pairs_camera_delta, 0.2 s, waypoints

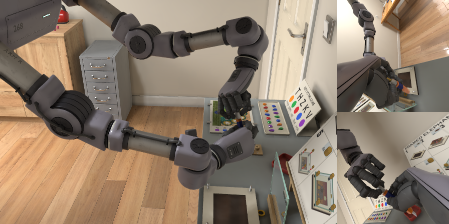R 204 42 980, 28 -30 91, 89 -28 -37, 8, tips 15 34 124, 21 58 125, 5 57 125, -12 43 56, -28 40 51. L 198 17 978, 29 94 16, 87 -33 37, 5, tips 15 -32 108, 22 -60 109, 5 -44 68, -11 -40 60, -27 -38 56. Base. Camera 712, -3 -87 -49

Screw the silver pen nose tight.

R: position x=+0 y=+0 z=+0 grip=-8 thumb thumb_x=+4 thumb_y=+36 thumb_z=-18 index index_x=-1 index_y=-16 index_z=-7 middle middle_x=+0 middle_y=-20 middle_z=-12 ring ring_x=+0 ring_y=-1 ring_z=+0 little little_x=+0 little_y=+0 little_z=+0 | L: position x=+1 y=+0 z=+1 rotation rx=-8.7 ry=-27.7 rz=-4.3 grip=+1 thumb thumb_x=+0 thumb_y=+0 thumb_z=+0 index index_x=+0 index_y=-2 index_z=+0 middle middle_x=+0 middle_y=+0 middle_z=+0 ring ring_x=+0 ring_y=+0 ring_z=+0 little little_x=+0 little_y=+0 little_z=+0 | base forward=+0 left=+0 turn_left=+0.0
